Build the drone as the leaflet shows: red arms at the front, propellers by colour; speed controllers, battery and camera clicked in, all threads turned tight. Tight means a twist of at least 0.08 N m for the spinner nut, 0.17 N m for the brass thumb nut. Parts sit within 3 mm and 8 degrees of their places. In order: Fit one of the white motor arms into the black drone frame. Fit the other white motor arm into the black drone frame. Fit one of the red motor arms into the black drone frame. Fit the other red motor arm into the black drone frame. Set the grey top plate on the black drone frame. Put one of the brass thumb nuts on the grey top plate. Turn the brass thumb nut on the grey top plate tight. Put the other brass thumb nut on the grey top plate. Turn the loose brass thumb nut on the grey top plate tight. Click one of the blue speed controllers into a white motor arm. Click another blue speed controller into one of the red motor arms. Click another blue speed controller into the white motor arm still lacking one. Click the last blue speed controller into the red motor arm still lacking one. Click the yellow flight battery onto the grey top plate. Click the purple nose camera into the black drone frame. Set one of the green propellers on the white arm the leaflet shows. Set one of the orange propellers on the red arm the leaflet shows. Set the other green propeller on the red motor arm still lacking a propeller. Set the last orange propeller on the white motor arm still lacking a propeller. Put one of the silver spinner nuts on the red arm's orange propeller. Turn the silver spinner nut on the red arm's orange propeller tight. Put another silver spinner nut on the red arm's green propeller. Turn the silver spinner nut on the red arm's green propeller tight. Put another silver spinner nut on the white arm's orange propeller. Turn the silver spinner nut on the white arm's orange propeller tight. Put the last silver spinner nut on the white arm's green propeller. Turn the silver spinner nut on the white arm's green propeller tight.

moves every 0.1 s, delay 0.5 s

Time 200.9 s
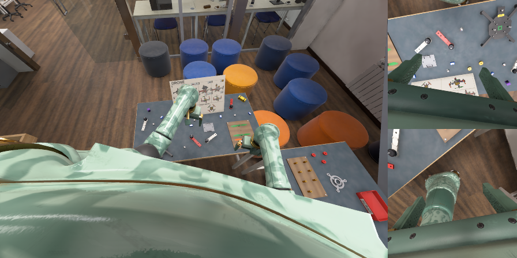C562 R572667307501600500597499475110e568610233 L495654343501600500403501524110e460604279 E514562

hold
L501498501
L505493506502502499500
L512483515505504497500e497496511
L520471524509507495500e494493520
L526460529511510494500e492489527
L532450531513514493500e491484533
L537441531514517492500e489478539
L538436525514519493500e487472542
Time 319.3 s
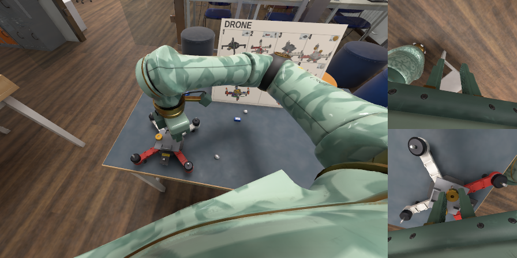C557 R487590303500600501543501410023e552551328 L349582270500600501463499593031e367538200 E480557

R500505500e500508498
R501505500e500509498
R501505499
R500505499
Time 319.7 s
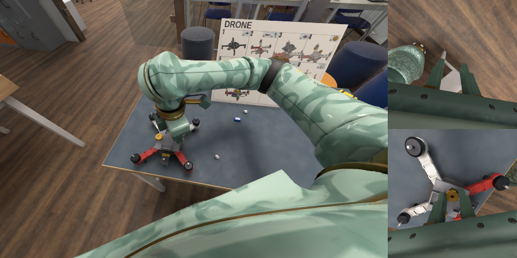C557 R487592303501600501543501410023e553553327 L349582270500600501463499593031e367538200 E480557

R500505499
R501507499
R500500500
hold
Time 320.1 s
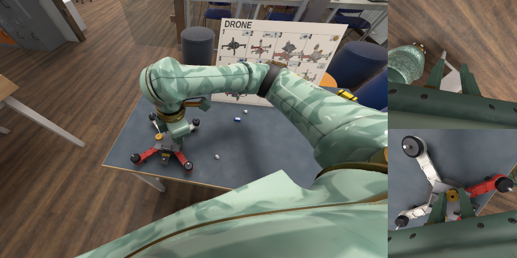C557 R487594303500600501543501410023e553556327 L349581270500600501463499593031e367538200 E480557

hold
hold
hold
hold
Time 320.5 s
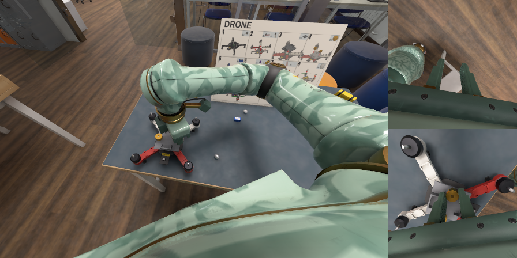C557 R487595303500600502543501410023e553557327 L349581270500600501463499593031e367538201 E480557

R501500499500509500504
R501500499500520500500
R501500499500536499500
R501500499500550499500
R500500499500557500500e501482504
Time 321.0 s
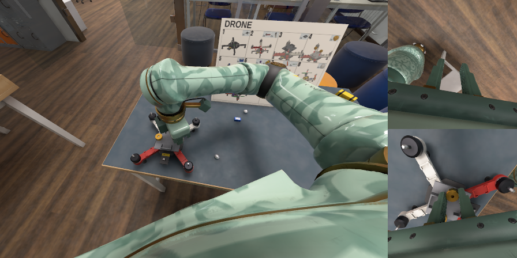C557 R487595303500600501543501410023e553556326 L349581270500600501463499593031e367538200 E480557

R500500499500558500500
R500500499500558500500
R500500499500558499500
R501500499500558499500e498482501
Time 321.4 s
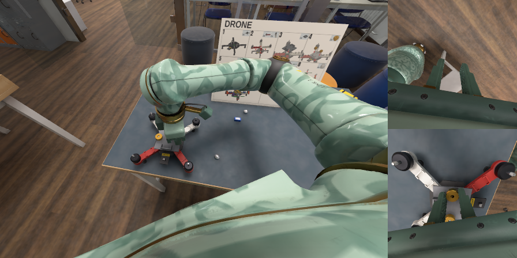C557 R487595303501600501506501400023e553553327 L349581270500600501463499593031e367538200 E480557

R501500499500555499500
R501500499500542500500
R501500499500528500500
R501500499500521499500
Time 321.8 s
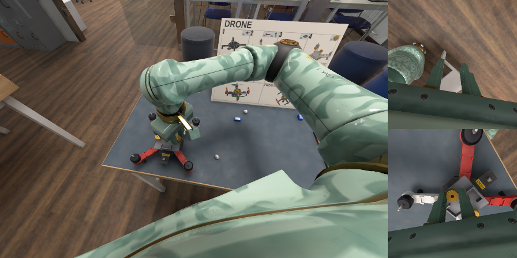C557 R487594303500600501429501429023e554544329 L349581270500600501463499593031e366538200 E480557

R501500499500519499500
R501500499500519499500
R501500499500521499500
R501500499500535499500
